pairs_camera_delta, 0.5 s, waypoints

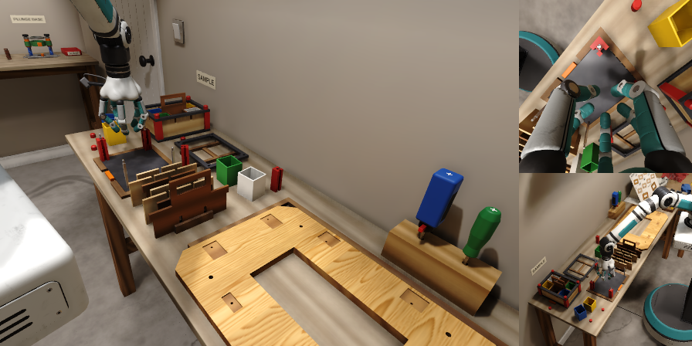R -391 -138 893, -10 84 54, 84 -22 49, 39, tips 0 -27 147, 26 -9 147, 16 22 147, -16 22 146, -26 -9 147. Base. Camera 484, 7 -86 -51

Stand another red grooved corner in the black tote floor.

position x=+167 y=+20 z=+14 rotation rx=-4.0 ry=+18.0 rz=+9.2 grip=+1 thumb thumb_x=+0 thumb_y=+0 thumb_z=+0 index index_x=+0 index_y=+0 index_z=+0 middle middle_x=+0 middle_y=+0 middle_z=-1 ring ring_x=+0 ring_y=+0 ring_z=+0 little little_x=+0 little_y=+0 little_z=+0 | base forward=+0 left=+0 turn_left=+0.0
